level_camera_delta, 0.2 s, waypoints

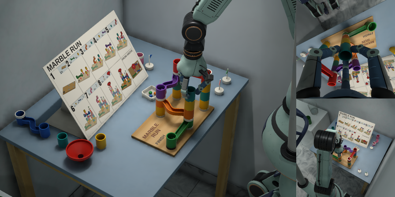R 131 1029 1246, 0 100 0, -100 0 -4, 29, tips 0 -23 145, 19 11 145, -19 12 145. Base. Camera 1202, -1 65 76, 100 1 0

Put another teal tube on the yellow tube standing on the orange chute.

R500501500500500500506t500496500i503502500m496502500
